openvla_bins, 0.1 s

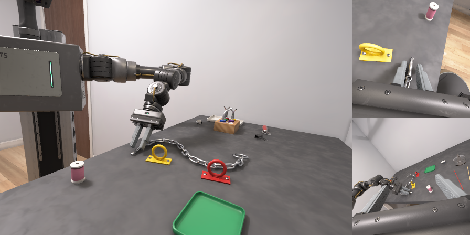R -444 -122 349, 99 14 0, -8 54 -84, 110. L -124 88 556, -28 85 -45, -94 -14 32, 23. Camera 1041, 7 -97 -22

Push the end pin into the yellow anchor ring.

128 128 128 128 128 128 255 128 130 129 128 128 128 55
